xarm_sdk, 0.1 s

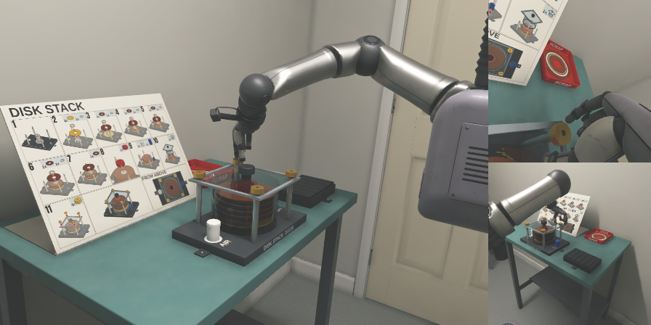R 544 -41 135, 0 0 -100, 68 -73 0, 28, tips 12 11 105, 13 68 105, 6 36 59, -8 35 51. Base. Camera 33 727 388, 52 -81 -27, -83 -55 5
arm.set_servo_cartesian([544.0, -40.6, 135.0, 180.0, 0.0, 42.9])
arm.set_gripper_position(299)
arm.move_thumb(11.7, 10.8, 104.6)
arm.move_index(12.6, 67.7, 105.4)
arm.move_middle(5.7, 36.0, 59.2)
arm.move_ring(-8.1, 34.7, 51.3)
base.move(0.0, 0.0, 0.0)

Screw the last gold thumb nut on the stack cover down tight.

arm.set_servo_cartesian([544.0, -40.6, 135.0, 180.0, 0.0, 43.0])
arm.set_gripper_position(301)
arm.move_thumb(12.8, 10.7, 104.4)
arm.move_index(12.5, 67.6, 105.4)
arm.move_middle(4.7, 37.0, 62.2)
arm.move_ring(-8.1, 33.7, 55.3)
base.move(-0.2, -0.1, 0.0)
